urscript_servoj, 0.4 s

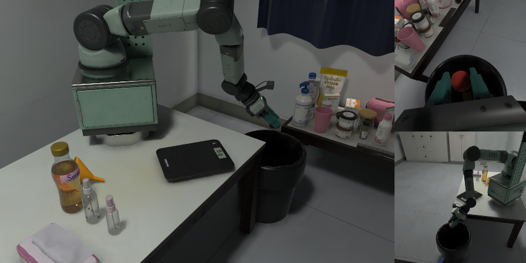R joints -65 75 31 104 24 -47 139, 28 564 430, 14 71 -69, 98 -20 0, 40. Camera 1146 102 1099, -84 13 -52, 15 99 -1
servoj([-1.1415, 1.3014, 0.5361, 1.8127, 0.4114, -0.8267, 2.4234])
rq_move(147)

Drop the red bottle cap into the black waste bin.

servoj([-1.2219, 1.5033, 0.5239, 1.6387, 0.4006, -0.9157, 2.4644])
rq_move(173)
